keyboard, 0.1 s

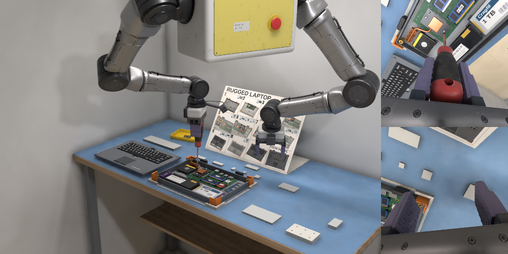R 294 710 1658, 3 98 17, 99 0 -16, 82. L 17 631 1669, 0 100 0, -25 0 -97, 31. Base. Camera 829, 0 34 94, 100 1 0

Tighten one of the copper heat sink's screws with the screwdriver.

L> q13 x9
